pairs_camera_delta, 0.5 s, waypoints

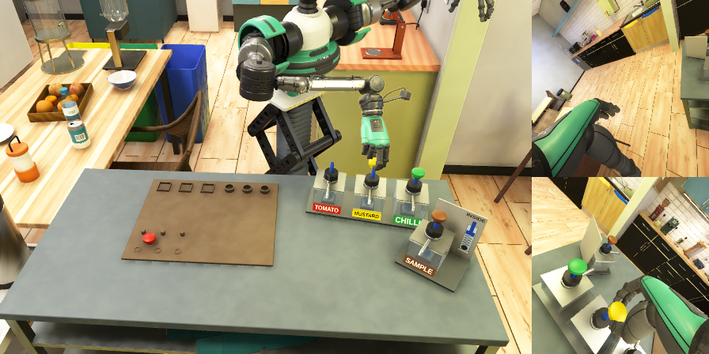R 325 -46 1292, 0 77 64, 10 64 -76, 28, tips 15 23 124, 25 66 126, 6 67 125, -10 42 56, -22 41 51. L 682 -554 1477, 1 77 64, -65 -48 59, 96, tips 15 12 123, 21 -106 124, 4 -106 125, -13 -107 122, -28 -104 102. Base. Camera 985, -1 -77 -64

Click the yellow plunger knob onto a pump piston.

R: position x=+0 y=+0 z=+0 grip=-15 thumb thumb_x=+7 thumb_y=+44 thumb_z=-20 index index_x=-5 index_y=-24 index_z=-9 middle middle_x=-1 middle_y=-22 middle_z=-10 ring ring_x=+0 ring_y=+1 ring_z=+0 little little_x=+0 little_y=+0 little_z=+0 | L: position x=+0 y=+0 z=+0 | base forward=+0 left=+0 turn_left=+0.0
